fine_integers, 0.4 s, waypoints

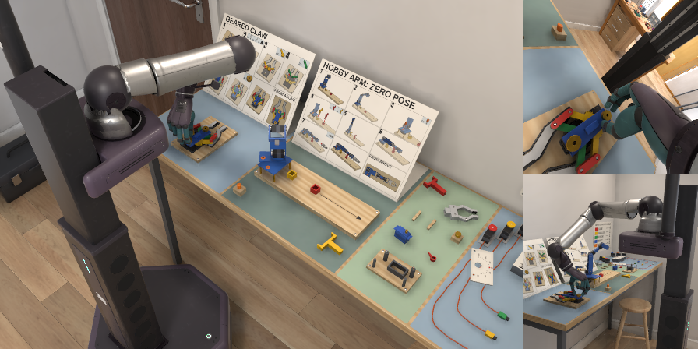R 354 118 56, 0 0 -100, -88 -48 0, 24, tips 15 27 124, 24 66 125, 7 66 125, -10 40 66, -21 39 60. Base. Camera -446 -994 1248, 50 49 -72, 67 -74 -3
35382,11798,5556,-27026,15954,20,2405,1550,2705,12426,2410,6617,12504,656,6602,12483,-995,4009,6586,-2148,3865,5984,0,0,0

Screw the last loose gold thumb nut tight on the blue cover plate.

35352,11850,5421,-27017,15984,-19,1861,1549,3205,12426,2410,6217,12504,656,6202,12483,-996,4009,6570,-2110,3881,5909,-6,-12,1
